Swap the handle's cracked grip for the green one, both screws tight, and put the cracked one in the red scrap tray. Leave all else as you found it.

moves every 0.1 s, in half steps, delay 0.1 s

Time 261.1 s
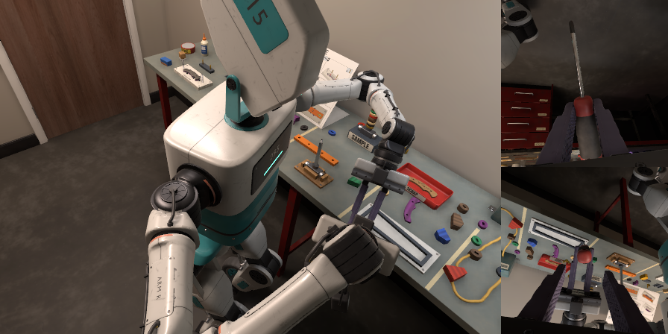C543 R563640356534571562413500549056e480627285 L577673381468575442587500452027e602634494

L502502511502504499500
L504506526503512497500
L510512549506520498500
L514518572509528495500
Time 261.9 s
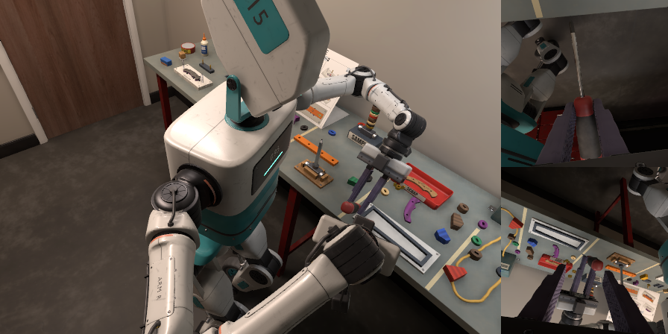C543 R564640356535571562413500549056e480627285 L583678406458583462566499425027e598635503

L527526611511546485500
L529524610510546484500e479488537
L529522610508544485500
L531522610507544484500
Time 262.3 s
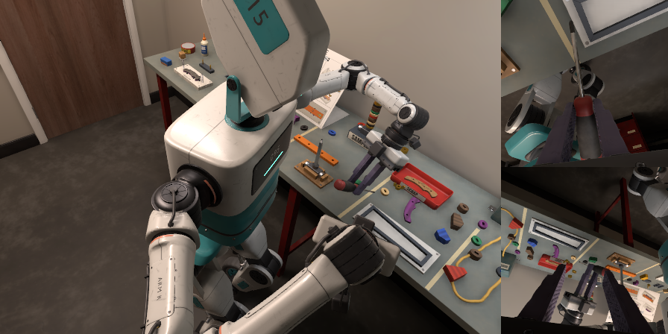C543 R564640356534571562413500549056e481627285 L589684433458590485533499406027e592633514

L531522610506546482500
L531520610506546482500
L532520607503546482500
L530522606501546483500
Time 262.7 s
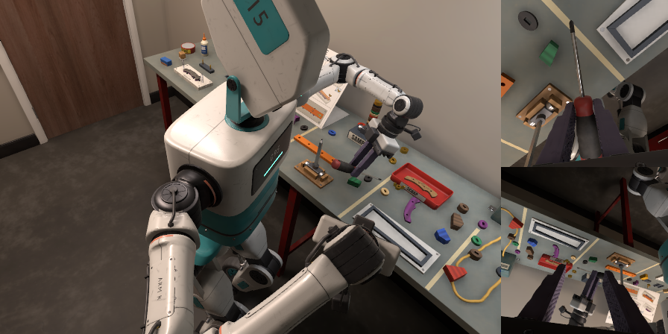C543 R564640356535571562413500549056e481627285 L595689457468595500499499400027e583633524

L523522607498544483500
L515520606498544483500
L506520605497546481500
L501520605496546483500
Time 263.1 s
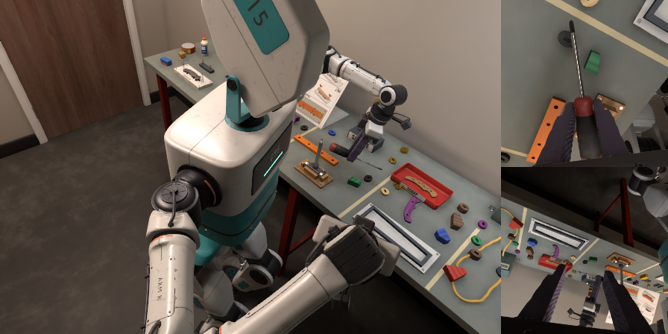C543 R564640356534571562413500549056e481627285 L599694481482598506465500406027e565630536

L494520603493544485500
L491522603492544488500e385484535
L491524597492544488500e389490524
L493526590492540488500e397492515
